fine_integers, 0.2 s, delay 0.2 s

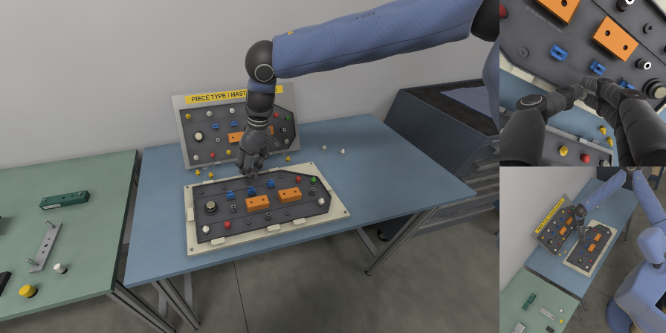R 671 -30 74, -6 7 -100, -68 73 9, 0, tips 0 -11 176, 15 7 177, -15 13 178. Head -2 43. Camera 140 -6 595, 73 -2 -68, -3 -100 0
67068,-2999,7429,11353,-28932,-1378,0,0,-1121,17634,1517,697,17661,-1517,1264,17849,-264,7497

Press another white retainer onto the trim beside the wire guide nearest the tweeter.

65551,5180,7390,11367,-28944,-1464,0,0,-684,17454,1517,745,17726,-1517,675,17650,-271,7498
